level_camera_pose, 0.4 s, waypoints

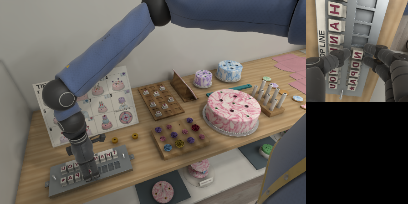R -269 669 408, -1 100 -2, 43 -1 -90, 27, tips 0 -25 177, 15 23 178, -15 24 178. Camera 1563, -2 64 77, 100 3 0
R433667352499600498543499410027t500500500i500500500m500500500

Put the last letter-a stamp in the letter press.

R435661355499600498545498411026
